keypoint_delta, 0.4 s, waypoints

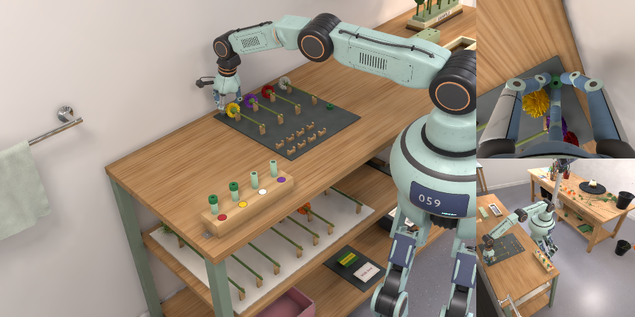R -141 972 1635, -16 98 12, 26 -8 96, 19, tips 0 -17 147, 15 9 147, -16 9 147. Base. Camera 1001, -6 59 81, 100 10 0

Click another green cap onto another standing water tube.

R505431466503499515495501487t500504498i495497498m504497498 B500500500
